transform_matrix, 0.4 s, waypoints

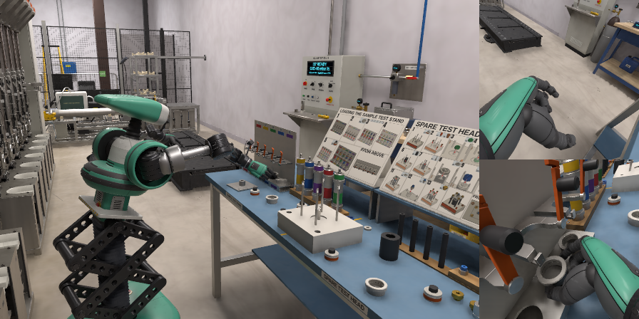R 773 -189 842, 77 -5 -64, -6 -100 0, 29, tips 17 16 124, 16 75 125, 6 45 62, -10 43 56, -22 42 51. L 563 376 920, 57 -47 -68, -63 -77 1, 52, tips 15 -1 124, 15 -92 125, 6 -44 74, -10 -40 66, -21 -39 60. Base. Camera -507 -1544 1407, 60 76 -25, 79 -62 0
right matrix: 0.638 -0.063 0.768 0.773 -0.039 -0.998 -0.050 -0.189 0.769 0.002 -0.639 0.842; gripper: 0.029; thumb: 0.017 0.016 0.124; index: 0.016 0.075 0.125; middle: 0.006 0.045 0.062; ring: -0.010 0.043 0.056; little: -0.022 0.042 0.051
left matrix: 0.529 -0.632 0.566 0.563 -0.425 -0.775 -0.468 0.376 0.735 0.007 -0.678 0.920; gripper: 0.052; thumb: 0.015 -0.001 0.124; index: 0.015 -0.092 0.125; middle: 0.006 -0.044 0.074; ring: -0.010 -0.040 0.066; little: -0.021 -0.039 0.060
base: 0.000 0.000 0.000

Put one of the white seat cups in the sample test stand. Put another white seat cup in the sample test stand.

right matrix: 0.638 -0.063 0.767 0.763 -0.040 -0.998 -0.049 -0.187 0.769 0.001 -0.640 0.844; gripper: 0.014; thumb: 0.017 0.031 0.122; index: 0.017 0.058 0.122; middle: 0.006 0.045 0.063; little: -0.021 0.041 0.052
left matrix: 0.529 -0.632 0.566 0.564 -0.425 -0.775 -0.468 0.376 0.734 0.007 -0.679 0.920
